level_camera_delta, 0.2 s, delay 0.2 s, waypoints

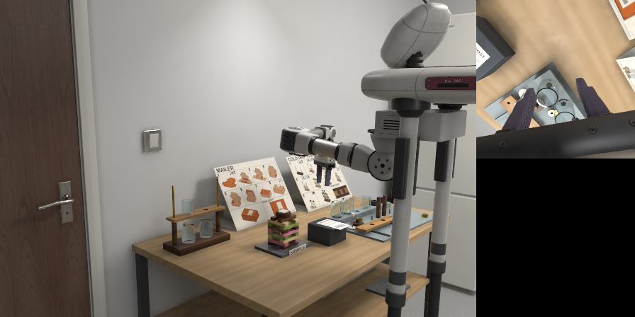R 380 439 1930, -5 100 -2, -34 0 94, 60. Base. Camera 1419, 0 17 99, 100 1 0

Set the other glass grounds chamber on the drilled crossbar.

R589525552501500499500 B500500500
